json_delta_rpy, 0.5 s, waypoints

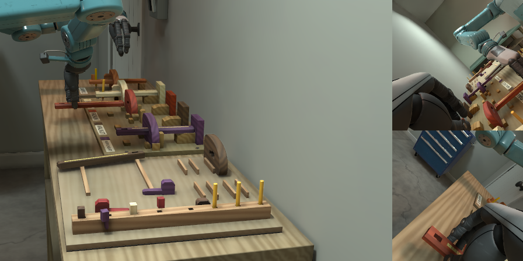R 363 114 51, 4 3 -100, 3 100 3, 14, tips 14 31 124, 25 60 127, 6 62 125. L 522 290 164, 4 -53 -85, -6 85 -53, 5, tips 15 -37 124, 21 -56 125, 4 -57 125. Base. Camera 220 -1396 424, 30 91 -28, 95 -30 4

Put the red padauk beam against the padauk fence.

{"right": {"position": {"x": 71.3, "y": -4.3, "z": 0.6}, "rotation": {"roll": 0.9, "pitch": -0.1, "yaw": -2.1}, "grip": 0.00, "thumb": {"thumb_x": 3.5, "thumb_y": 15.1, "thumb_z": -4.8}, "index": {"index_x": -3.3, "index_y": -12.0, "index_z": -4.1}, "middle": {"middle_x": -0.4, "middle_y": -5.4, "middle_z": -2.1}}, "left": {"position": {"x": 0.0, "y": -0.2, "z": 0.0}, "thumb": {"thumb_x": 0.1, "thumb_y": 0.2, "thumb_z": 0.0}, "index": {"index_x": 0.0, "index_y": -0.2, "index_z": 0.1}, "middle": {"middle_x": 0.0, "middle_y": -0.1, "middle_z": -0.7}}}
